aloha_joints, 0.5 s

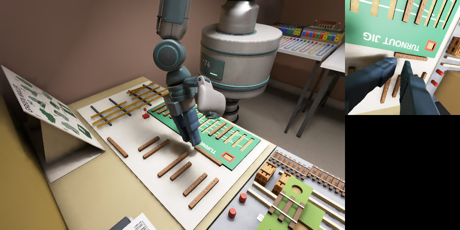R joints -22 53 110 66 25 -50, 479 281 737, -5 39 -92, -15 91 40, 13. Torso joints 172. Base. Camera 744 575 1126, -43 -67 -60, -83 56 -2
[-0.377, 0.918, 1.928, 1.154, 0.435, -0.877, 0.14, 0.172, 0.000, 0.000, 0.000]

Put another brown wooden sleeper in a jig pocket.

[-0.360, 0.979, 1.816, 1.103, 0.458, -0.828, 0.14, 0.172, 0.000, 0.000, 0.000]
